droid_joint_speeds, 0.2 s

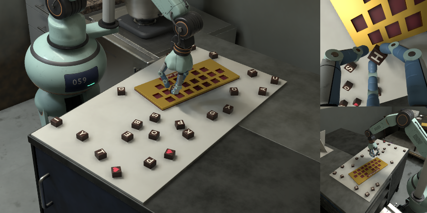R joints -19 37 86 -2 63 -21, 497 166 1005, -16 -7 -98, 74 65 -17, 26, tips 0 -18 145, 20 9 146, -20 9 146. Torso joints 322. Base. Camera 1744 -713 1962, -69 46 -56, 54 84 3

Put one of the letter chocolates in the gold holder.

[-0.40, 0.04, 0.04, 0.27, 0.19, 1.64, 0.92, 0.000, 0.000, 0.000, 0.000, 0.000, 0.000, 0.000, 0.000, 0.000, 0.000, 0.000, 0.000, 0.00]
